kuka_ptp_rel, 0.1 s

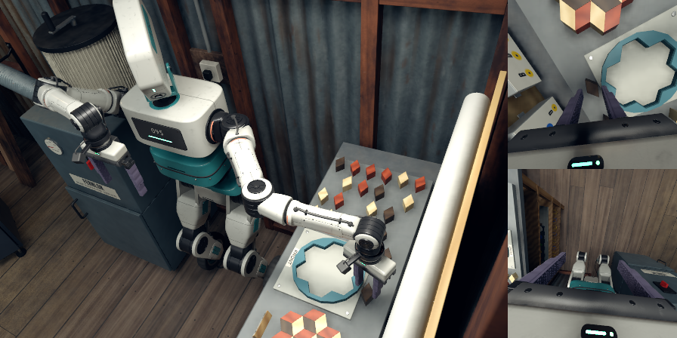R joints 134 3 -95 76 -47 98 -106, 370 42 1175, 0 0 -100, 0 -100 0, 128. L joints 95 38 88 55 -94 -91 69, 285 749 933, 0 0 -100, -32 -95 0, 46. Torso joints 340. Base. Camera 877 923 2073, -55 -43 -71, -47 87 -16

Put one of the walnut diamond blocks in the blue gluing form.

L: PTP_REL {A1 -0.52, A2 0.03, A3 0.43, A4 0.01, A5 0.26, A6 0.32, A7 -0.01}
